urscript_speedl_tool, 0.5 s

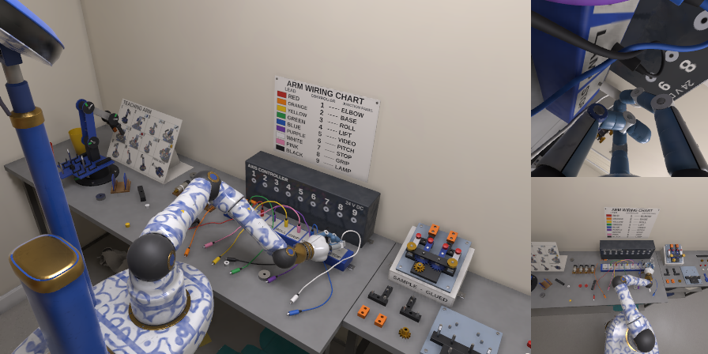R 261 964 1118, 78 27 57, 21 -96 16, 14, tips 0 28 101, 7 5 143, -8 5 143. Base. Camera 1841, 0 53 85, 100 -1 0

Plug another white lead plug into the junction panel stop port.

speedl(in_tool([0.000, 0.010, -0.003, 0.00, 0.00, 0.00]), a=5)
rq_move(238)
set_thumb([0.000, 0.000, 0.000])
set_index([0.000, 0.000, 0.000])
set_middle([0.000, 0.000, 0.000])
set_base([0.000, 0.000, 0.000])
